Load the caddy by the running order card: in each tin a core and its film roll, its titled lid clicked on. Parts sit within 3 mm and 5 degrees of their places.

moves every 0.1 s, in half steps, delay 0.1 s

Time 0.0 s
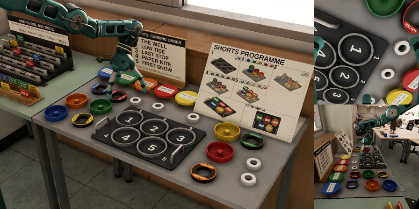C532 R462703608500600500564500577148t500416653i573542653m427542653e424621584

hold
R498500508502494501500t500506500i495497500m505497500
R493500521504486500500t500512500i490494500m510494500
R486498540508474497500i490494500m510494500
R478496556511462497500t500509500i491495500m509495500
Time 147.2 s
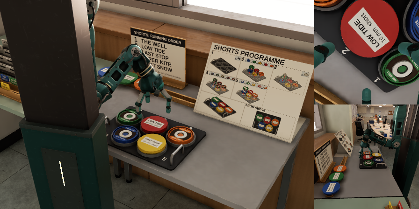C532 R490720597500600500404500527117t500434652i557533652m442533652e435681548

R485492629501508502500
R485496629501508502500
R484500628501508502500
R485502629501508502500
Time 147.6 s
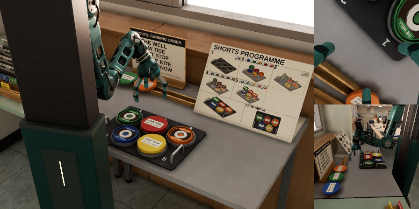C532 R487718625500600500405500532117t500433652i557533652m442533652e445679569

R486506626500508500500
R486512621500508500500
R488516607503506500500
R489520588503504500500
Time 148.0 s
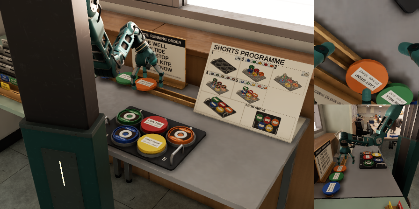C532 R483720652500600499408500538117t500433652i557533652m442533652e449670593

R491518563503504500500
R496514539
R498508520
R499504508500500500500
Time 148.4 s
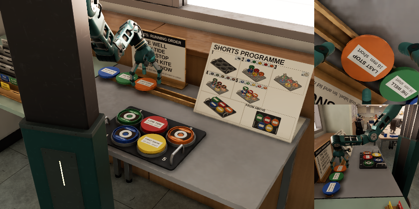C532 R482724664500600500408500540117t500433652i557533652m442533652e451661607

hold
hold
hold
R500490497
R500482497
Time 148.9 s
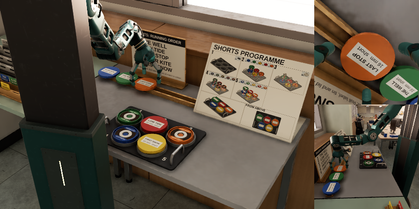C532 R482724665500600500408500540117t500433652i557533652m442533652e451660608

R500484500500498500500
R500490500500496500500
R500488500500488500500
R498480501500480500500
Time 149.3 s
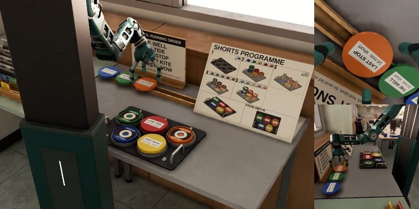C532 R482721665500600500408500539117t500433652i557533652m442533652e451660607

R498474501500474500500
R497472500500472500500
R497478500500478500500
R498486501500486500500
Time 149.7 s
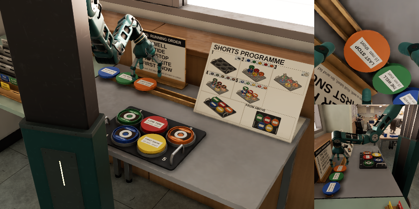C532 R481716665500600500402500522117t500433652i557533652m442533652e450663604

hold
R500498500500498500500
hold
hold
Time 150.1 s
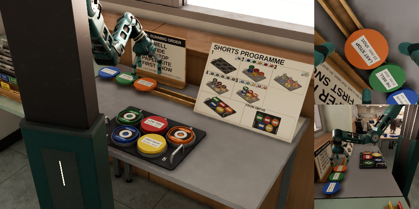C532 R481714665500600500401500515117t500433652i557533652m442533652e449663604

R500502500
R500510500e500510500
R500524500e500526500
R500536500e500536500
R501534502e501534502
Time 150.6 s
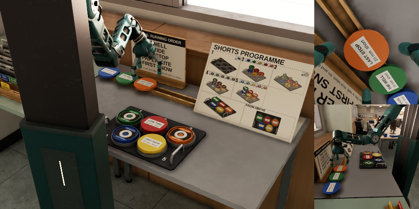C532 R481717665500600500401500515117t500433652i557533652m442533652e449666604

R501520502e501522502
R500506500
hold
hold
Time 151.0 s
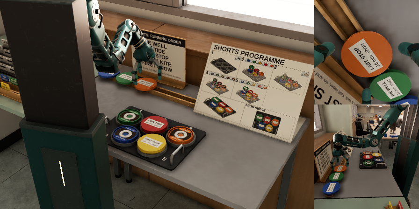C532 R481721665500600500401500515117t500433652i557533652m442533652e449671604

hold
hold
R500512500
R500524500
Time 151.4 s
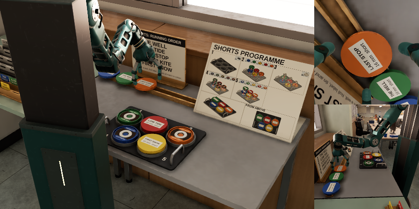C532 R481722665500600500401500515117t500433652i557533652m442533652e449671604

R501530502
R501532502t500504500i497499500m502499500
R498526501t500509500i493496500m507496500
R499516498t500512500i489494500m510494500
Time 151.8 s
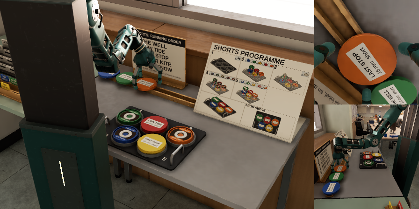C532 R481728665500600500401500516114t500435652i556533652m443533652e449671604

R500508500m510494500
Rt500496500i499500500m501500500
Rt500507500i483490499m516491499
Rt500522498i467481494m533481494
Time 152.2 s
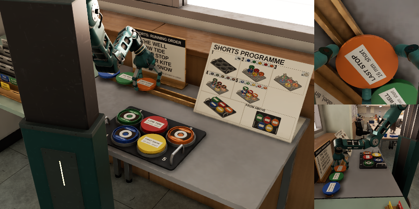C532 R481730665500600500401500515104t500440652i552530652m448530652e449671604

Rt500535495i455474487m544474487
Ri457475487
R500498500i457475487m541476488
R500486500t500534494m541476488
R500472500i457474487m541476488
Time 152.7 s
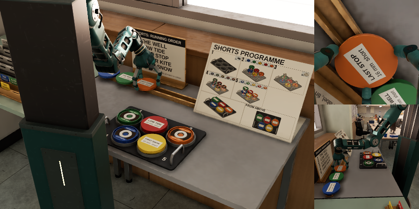C532 R481729665500600500401500515099t500441653i550529652m451528652e449671604

R502464496i457474487m541475488
R503462490i457474487m541475488
R508474475i457474487m541475488
R516488456i458474487m541475488
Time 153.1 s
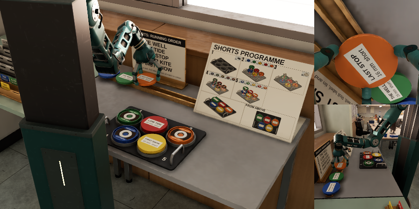C532 R482722664500600501401500515099t500441652i550529652m451528652e449672603

R525494432i458473487m541475488
R531492414i458473487m541475488
R536492397i458473487m541475488
R541492388497498500500i458473487m541475488
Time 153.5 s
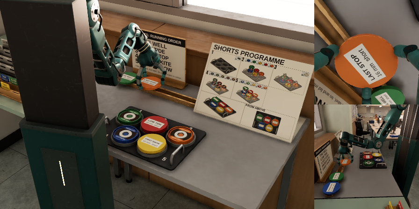C532 R488720648500600501401500515099t500441652i550529652m451528652e450678592

R541494385i458473487m541475488
R540496384i458473487m541474488
R540498384500500500500i458472487m541474488
R541500385i458472487m540474488
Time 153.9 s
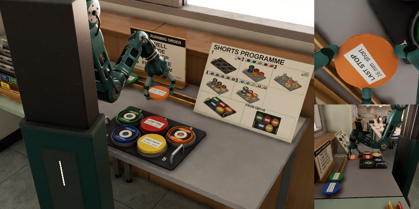C532 R496719623500600500401500515099t500441652i550529652m451528652e449685574

R543502384i458472487m540474488
R543502384499498498500i458472487m540474488
R540504384i459472487m540474488
R539508385i459472487m540474488
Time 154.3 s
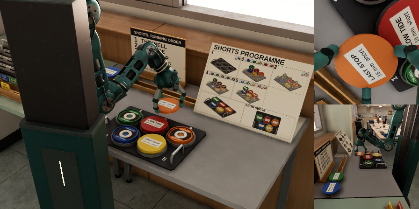C532 R506719597500600501401499513099t500441652i550529652m451528652e445688560

R538508390i459471487m540474488
R537508396i459471487m540474488
R533508413i459471487m540474488
R525508429i459471487m540473488
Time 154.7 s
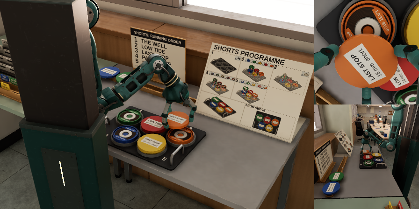C532 R514721574500600501401500514099t500441652i550529652m451528652e440689554

R518504452i459471487m540473488
R510502471i459471487m540473488
R506500488i459470487m540473488
Ri459470487m540473488
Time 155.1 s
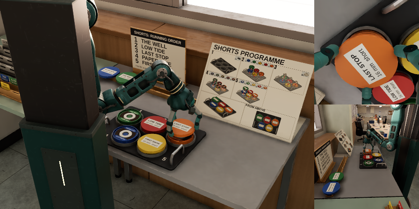C532 R517722565500600501401500514099t500441652i550529652m451528652e440689553

R500500500i459470487m540473488
Ri459470487m539473488
R500502500i460470487m539473488
R498512501498498501500i460470487m539473488
R497524500i460470487m539473488
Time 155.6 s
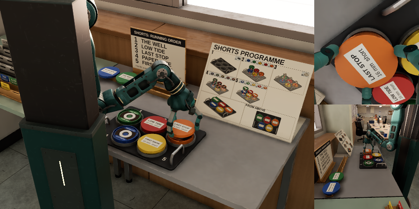C532 R517722564500600500401500513099t500441652i550529652m451528652e440689553

R497528500i460470487m539473488
R497526500t500534494i460470487m539473488
R498524501i460470487m539473488
R500522500i460470487m539473488
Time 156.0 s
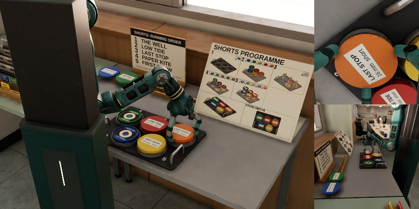C532 R517728564500600500401500513099t500441652i550529652m451528652e438689553

R500520500i460470487m539473488
R500524500500500500500i460469487m539473488
R500526500t500532495m543475487
R500522500t500524498i466480493m533481493
